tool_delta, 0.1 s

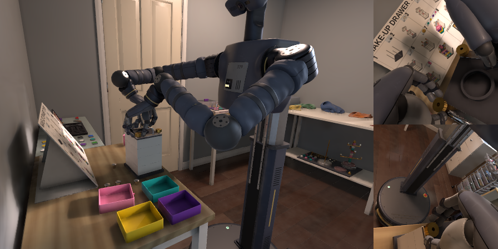R -177 245 908, 0 100 -1, 100 0 -3, 23, tips 15 28 124, 23 66 125, 6 66 125, -10 40 65, -21 39 58. L -181 246 760, 0 100 1, 100 0 -3, 23, tips 15 -28 124, 23 -66 125, 6 -66 125, -10 -40 66, -21 -39 59. Base. Camera 437, 1 26 97, 100 -3 0

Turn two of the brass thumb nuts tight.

R500500500500501484481t501511497i500496499m500497498r500500497l501500497 L501500499501499485481t501489497i499504499m500504498r500500496l501500497 B500500500
